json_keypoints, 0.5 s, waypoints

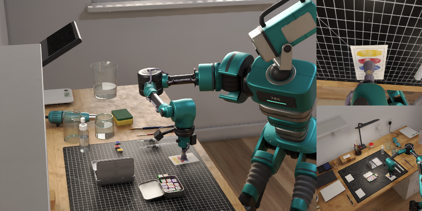R 401 -213 2, 0 1 -100, -44 -90 -1, 0. Camera 1736 526 823, -78 -49 -38, -53 85 0
{"arm": {"points": [400.6, -213.8, 122.2, 405.1, -204.0, 2.3, 396.4, -222.0, 2.1]}}

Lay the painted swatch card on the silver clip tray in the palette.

{"arm": {"points": [434.9, -236.3, 158.5, 439.0, -227.5, 38.5, 430.3, -245.6, 38.6]}}
